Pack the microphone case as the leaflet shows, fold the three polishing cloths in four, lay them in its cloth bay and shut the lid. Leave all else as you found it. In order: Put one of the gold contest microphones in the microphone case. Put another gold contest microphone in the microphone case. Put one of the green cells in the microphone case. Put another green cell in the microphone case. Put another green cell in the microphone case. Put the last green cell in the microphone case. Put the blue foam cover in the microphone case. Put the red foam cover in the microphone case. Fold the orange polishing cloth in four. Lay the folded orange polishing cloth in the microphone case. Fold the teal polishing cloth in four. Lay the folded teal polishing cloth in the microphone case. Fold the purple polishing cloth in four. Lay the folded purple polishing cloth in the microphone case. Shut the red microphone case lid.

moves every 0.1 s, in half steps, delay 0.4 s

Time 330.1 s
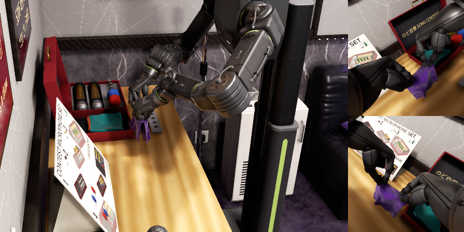C528 R472692620508596471409495458000t512533605i521543606m508547604r492536547l481535543e513669713 L476692602496595530600504501001t514469605i522458606m506454603r492464547l482465543e536632525

R455502561 L459500559
R456504559 L456502556
R456504556 L457504553e455506557
R456504556 L457504553
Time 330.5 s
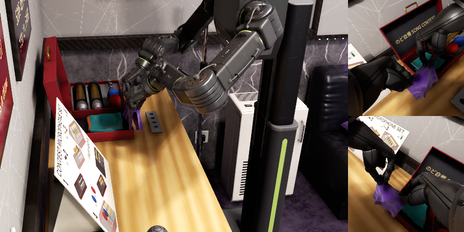C528 R464690635508595471409495458000t512533605i521543606m508547604r492536547l481535543e512663726 L469690617496595529600504501001t514469605i522458606m506454603r492464547l482465543e523635535

R456504556 L458504552
R456506551 L456506549
R456512534 L456512531
R453520514 L457518511
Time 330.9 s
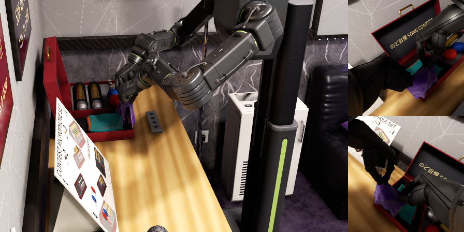C528 R457691645508595471409495458000t512533605i521543606m508547604r492536547l481535543e512658733 L461691627496596529600504501001t514469605i522458606m506454603r492464547l482465543e515638545

R454524498 L455524495
R454526491 L455526488e488498521
R459526490 L459526487
R463526492 L465526488
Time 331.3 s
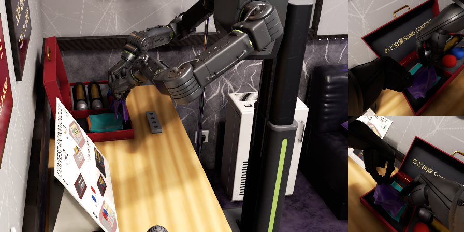C528 R449692654508595471409495458000t512533605i521543606m508547604r492536547l481535543e511654738 L453692636496596529600503501001t514469605i522458606m506454603r492464547l482465543e509639554

R467526492 L469524490
R468526493 L469524490
R468526493 L467526489
R468526493 L467526489
